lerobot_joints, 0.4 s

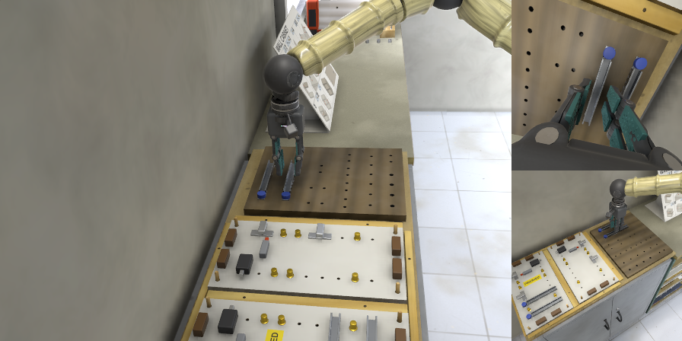R joints 129 44 46 92 -62 -75 -48, 799 -323 83, 0 1 -100, 99 -14 0, 31. Torso joints 546. Base. Camera 770 837 777, 8 -85 -52, -100 -4 -9
{"j1.pos": 128.7, "j2.pos": 43.5, "j3.pos": 45.7, "j4.pos": 92.3, "j5.pos": -62.4, "j6.pos": -75.1, "j7.pos": -47.8, "grip.pos": 27, "t1.pos": 546.3, "forward.pos": 0.0, "left.pos": 0.0, "turn_left.pos": 0.0}

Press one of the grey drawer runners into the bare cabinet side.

{"j1.pos": 128.5, "j2.pos": 43.5, "j3.pos": 45.6, "j4.pos": 92.4, "j5.pos": -62.7, "j6.pos": -74.9, "j7.pos": -47.7, "grip.pos": 27, "t1.pos": 546.1, "forward.pos": 0.1, "left.pos": 0.0, "turn_left.pos": 0.0}
